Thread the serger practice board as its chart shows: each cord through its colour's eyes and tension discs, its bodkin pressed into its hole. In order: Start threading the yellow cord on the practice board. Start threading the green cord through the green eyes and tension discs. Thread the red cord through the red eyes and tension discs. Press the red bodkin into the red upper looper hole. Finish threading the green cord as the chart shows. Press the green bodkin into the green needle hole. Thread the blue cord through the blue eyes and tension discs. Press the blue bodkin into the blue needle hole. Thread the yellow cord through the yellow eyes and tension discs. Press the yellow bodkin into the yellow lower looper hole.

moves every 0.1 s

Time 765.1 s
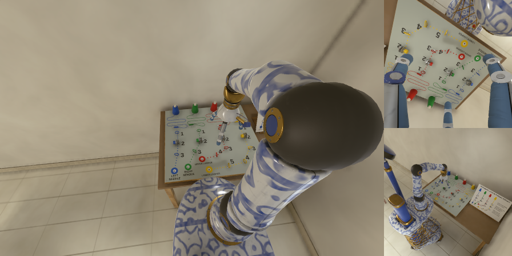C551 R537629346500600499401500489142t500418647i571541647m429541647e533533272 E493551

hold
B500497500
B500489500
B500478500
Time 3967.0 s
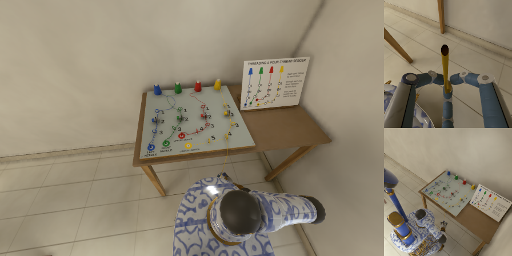C551 R545760335447560560585540535009t500488632i511506632m489506632e610653269 E494551

hold
hold
hold
hold
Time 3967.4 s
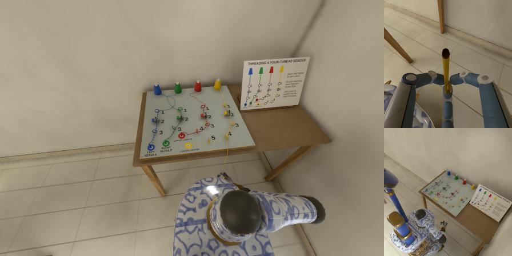C551 R545760335447560560585540535009t500488632i511506632m489506632e610653269 E494551

hold
hold
hold
hold
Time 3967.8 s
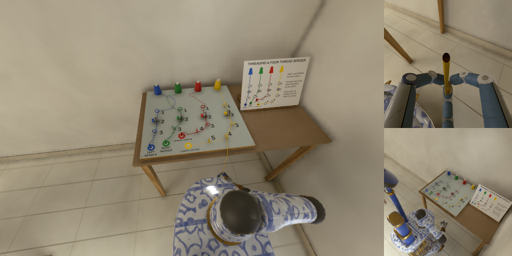C551 R545760335447560560585540535009t500488632i511506632m489506632e610653269 E494551

Rm502500499
hold
hold
hold
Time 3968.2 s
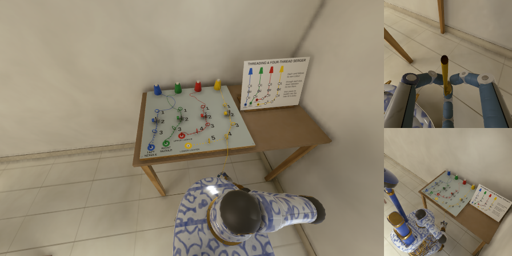C551 R545760335447560560585540535008t500489632i510506632m489507632e610653269 E494551

R500499500
R500498500m501499499
R500497500
R500497500
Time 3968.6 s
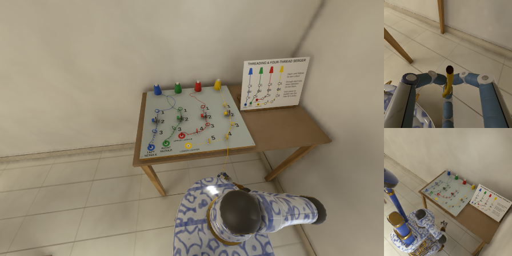C551 R545759335447560560585540535008t500489632i510506632m489506632e610652269 E494551

Ri499500500m501500500
Rt500499500i501500500m500501500
Ri501501500m499501500
Ri500500499
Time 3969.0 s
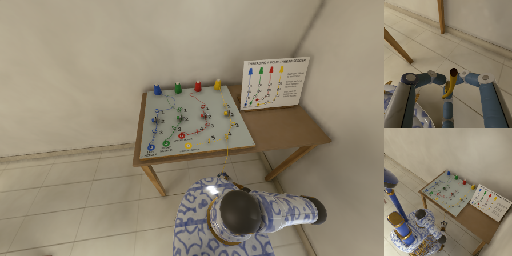C551 R545759335447560560585540535010t500488632i511507632m488507632e610652269 E494551

Rt500499500i501501500
Rt500498500i502501500m498501500
hold
hold
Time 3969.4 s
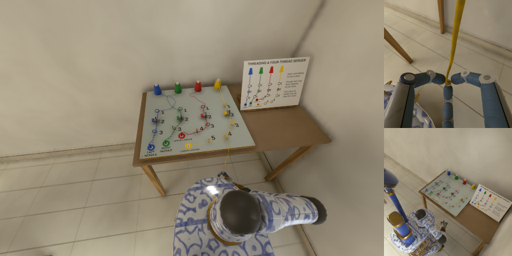C551 R545759335447560560585540535014t500486632i513508632m487508632e610652269 E494551

Rt500499500m500499500
Rt500499500m500499500
hold
Rt500497500i502501500m498501500
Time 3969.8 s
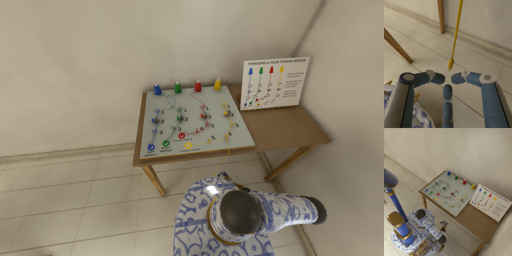C551 R545759335447560560585540535015t500485632i513508632m487507632e610652269 E494551

Rm498502500
R501500499
hold
R501499499
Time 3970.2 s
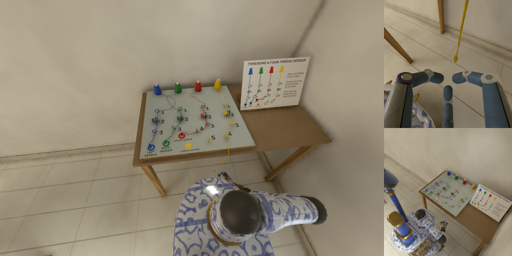C551 R545759335447560560585540535019t500482632i515509632m485509632e610652269 E494551

hold
Rt500497500i503501500m498501500
R500500499t500496500i503502500m497502500
hold
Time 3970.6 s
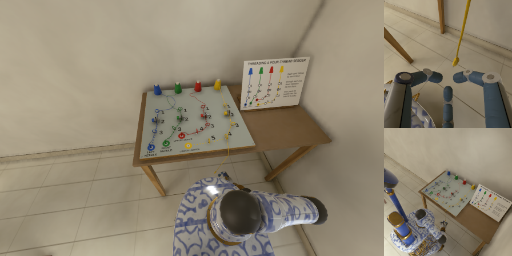C551 R546759334447560560585540535025t500479632i517510632m483510632e610652268 E494551

hold
hold
hold
hold
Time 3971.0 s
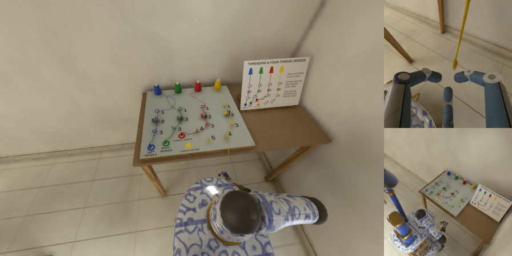C551 R546759334447560560585540535027t500478632i518511632m482511632e610652268 E494551

hold
hold
hold
hold
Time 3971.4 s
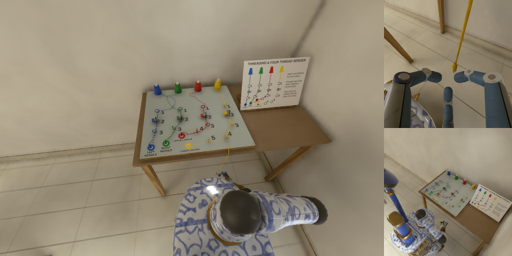C551 R546759334447560560585540535027t500478632i518511632m482511632e610652268 E494551

hold
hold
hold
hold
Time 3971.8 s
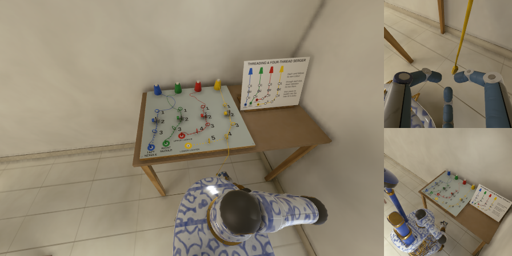C551 R546759334447560560585540535027t500478632i518511632m482511632e610652268 E494551

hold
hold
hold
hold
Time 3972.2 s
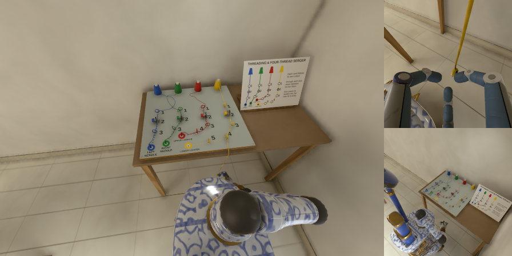C551 R546759334447560560585540535027t500478632i518511632m482511632e610652268 E494551

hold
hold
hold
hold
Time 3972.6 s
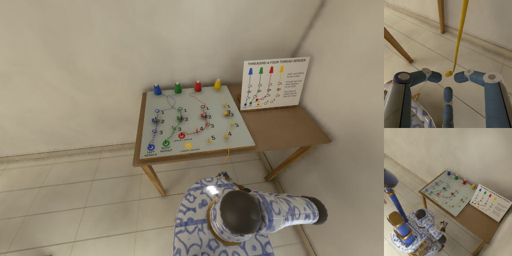C551 R546759334447560560585540535027t500478632i518511632m482511632e610652268 E494551

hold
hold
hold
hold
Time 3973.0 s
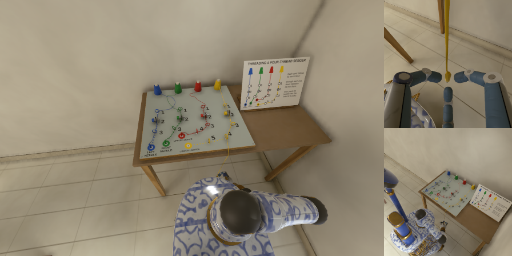C551 R546759334447560560585540535027t500478632i518511632m482511632e610652268 E494551

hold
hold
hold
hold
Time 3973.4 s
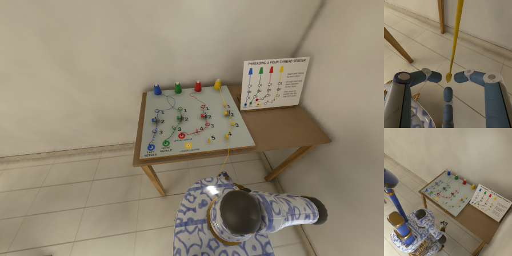C551 R546759334447560560585540535027t500478632i518511632m482511632e610652268 E494551

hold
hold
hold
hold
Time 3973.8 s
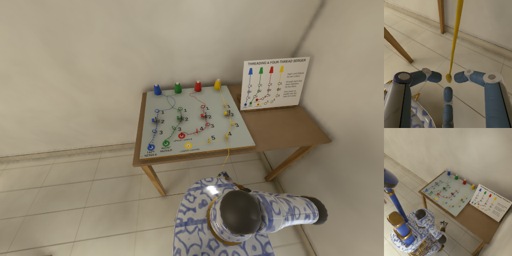C551 R546759334447560560585540535027t500478632i518511632m482511632e610652268 E494551

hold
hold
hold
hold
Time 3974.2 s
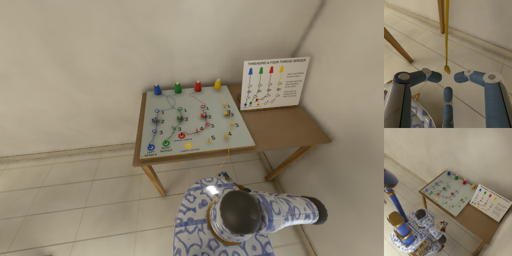C551 R546759334447560560585540535027t500478632i518511632m482511632e610652268 E494551

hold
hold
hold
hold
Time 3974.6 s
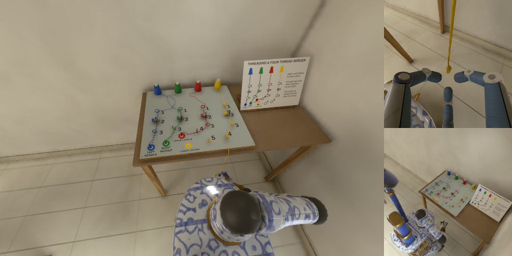C551 R546759334447560560585540535027t500478632i518511632m482511632e610652268 E494551

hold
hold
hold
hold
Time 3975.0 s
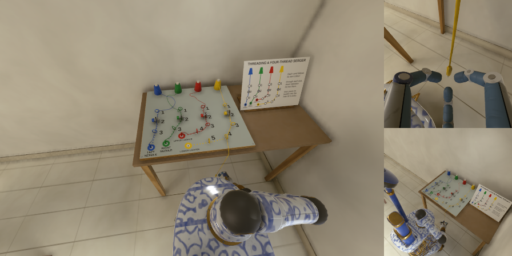C551 R546759334447560560585540535027t500478632i518511632m482511632e610652268 E494551

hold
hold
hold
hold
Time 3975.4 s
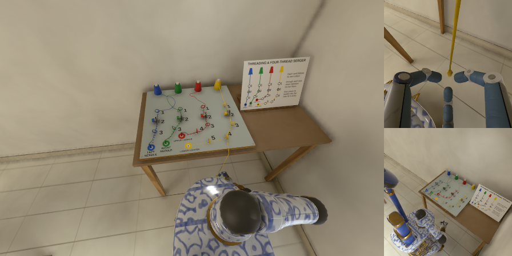C551 R546759334447560560585540535027t500478632i518511632m482511632e610652268 E494551

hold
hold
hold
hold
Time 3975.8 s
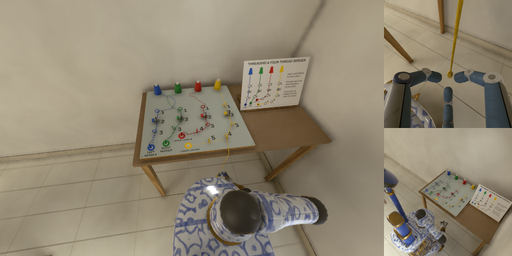C551 R546759334447560560585540535027t500478632i518511632m482511632e610652268 E494551

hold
R505495495501500501500
R509491490502500502500
R510489488502500502500
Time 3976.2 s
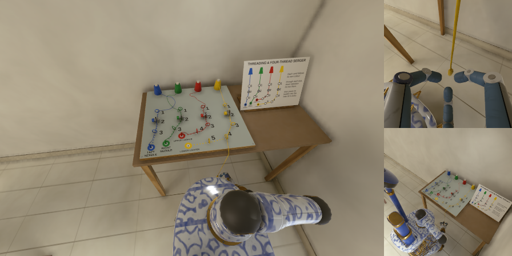C551 R548756331446558561584541535027t500478632i518511632m482511632e611649268 E494551

R510490488502500502500
R510490488503500502500
R509490488502499502500
R506494493501499502500
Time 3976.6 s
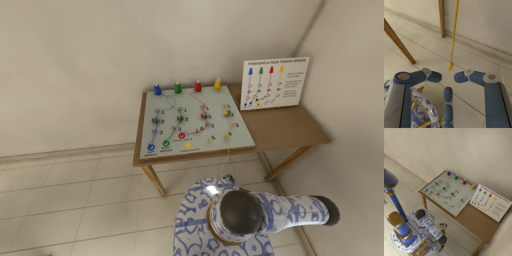C551 R552752326445555562583542537027t500478632i518511632m482511632e613644267 E494551

R502498498501500501500
hold
hold
hold
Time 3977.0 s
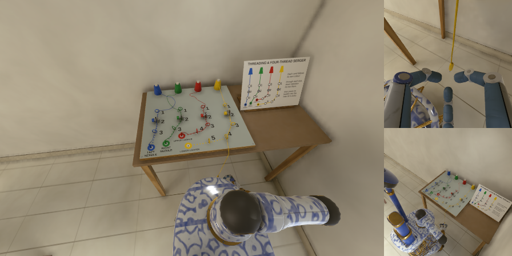C551 R552751326444554563583542537027t500478632i518511632m482511632e613643267 E494551

hold
hold
hold
hold
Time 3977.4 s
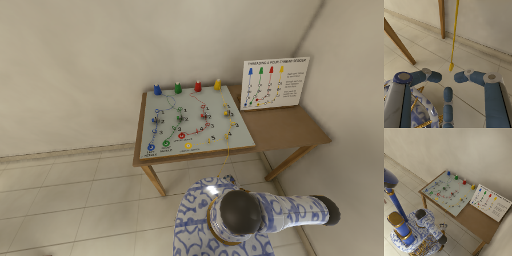C551 R552751326444554563583542537027t500478632i518511632m482511632e613643267 E494551

hold
hold
hold
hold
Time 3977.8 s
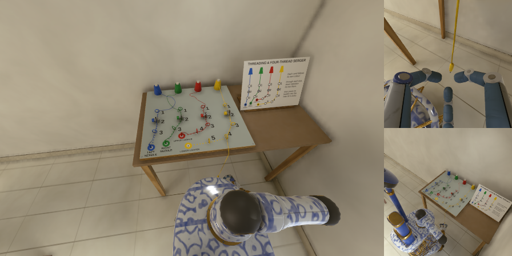C551 R552751326444554563583542537027t500478632i518511632m482511632e613643267 E494551

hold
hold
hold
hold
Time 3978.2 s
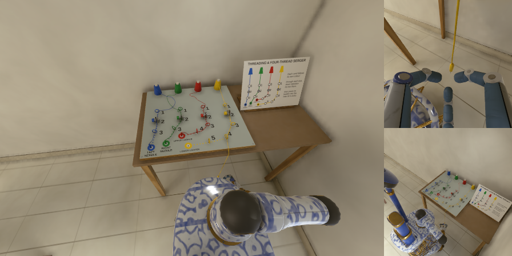C551 R552751326444554563583542537027t500478632i518511632m482511632e613643267 E494551

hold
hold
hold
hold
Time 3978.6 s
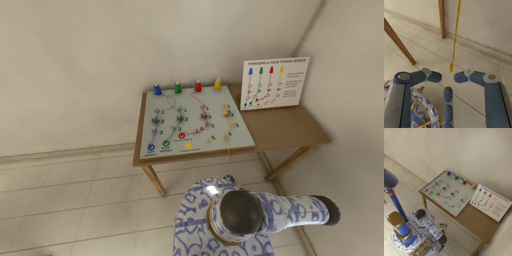C551 R552751326444554563583542537027t500478632i518511632m482511632e613643267 E494551

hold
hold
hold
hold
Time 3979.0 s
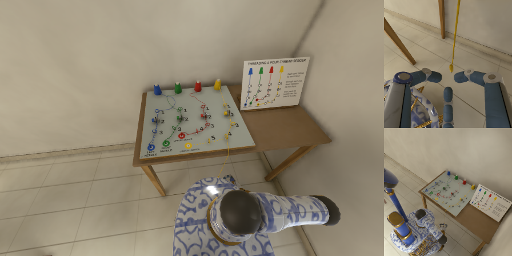C551 R552751326444554563583542537027t500478632i518511632m482511632e613643267 E494551

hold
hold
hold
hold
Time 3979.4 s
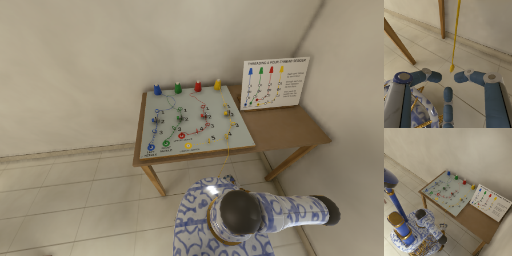C551 R552751326444554563583542537027t500478632i518511632m482511632e613643267 E494551

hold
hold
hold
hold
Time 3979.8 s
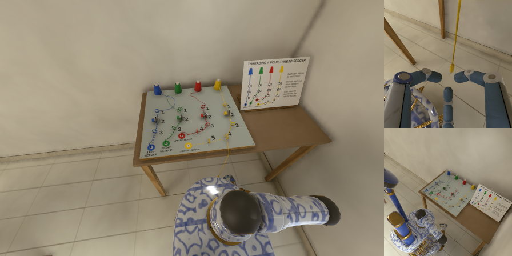C551 R552751326444554563583542537027t500478632i518511632m482511632e613643267 E494551

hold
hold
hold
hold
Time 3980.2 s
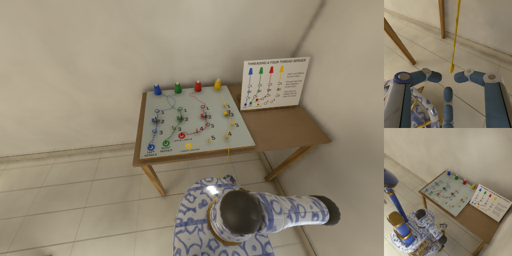C551 R552751326444554563583542537027t500478632i518511632m482511632e613643267 E494551

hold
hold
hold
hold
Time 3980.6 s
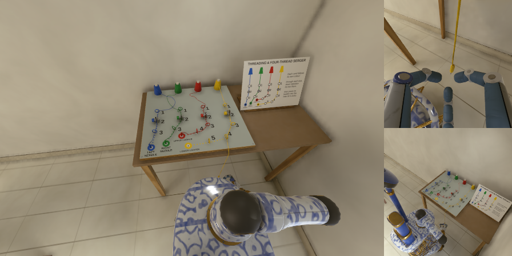C551 R552751326444554563583542537027t500478632i518511632m482511632e613643267 E494551

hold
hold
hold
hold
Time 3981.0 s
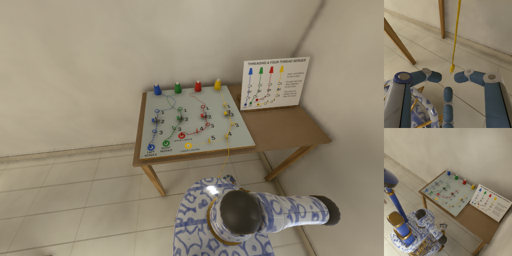C551 R552751326444554563583542537027t500478632i518511632m482511632e613643267 E494551

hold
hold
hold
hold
